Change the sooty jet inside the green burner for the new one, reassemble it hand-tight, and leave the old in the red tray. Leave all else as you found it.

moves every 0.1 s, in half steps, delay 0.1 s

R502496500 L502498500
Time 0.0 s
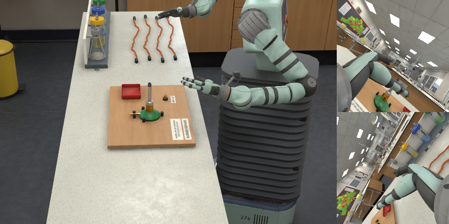C530 R507726863460484410411529535080t513490603i518589604m503590605e585711952 L527736719420489560554530578081t513510603i518411604m503411605e640752739

R502492500 L502494500
R504482499e504488499 L504482499e505478488
R504468499500500502500e509476496 L504470499500500502500e509460479
R506456499e511464493 L504460499e509452477
R506452499e509458494 L504452499e507450478
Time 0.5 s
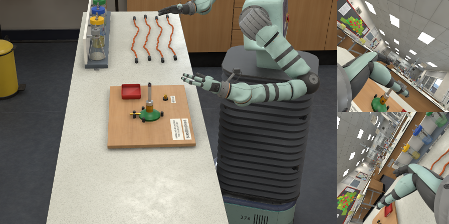C530 R508720863460484410411528535080t513490603i518589604m503590605e586706951 L527730719421488560554531578081t513510603i518411604m503411605e642744735

R502446500e507450496 L504444499e508448475
R500454500e507456494 L500454500e505454480
R500458500e507460494 L500458500e502458485
R500456500e507458494 L500456500e503458487
R500458502e507460494 L502458500e503458489
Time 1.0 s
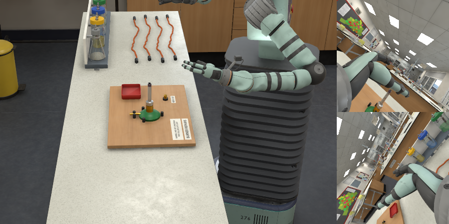C530 R508708863460484410411528535080t513490603i518589604m503590605e588696950 L527718719420488560554531578081t513510603i518411604m503411605e643734730

R502458501e507460494 L502458501e503458489
R502460500e505460495 L500458502e503460489
R500460500e503460495 L500460500e501460489
R500462500e505462495 L500462500e502460491
R500460500e505460497 L500458500e501456489
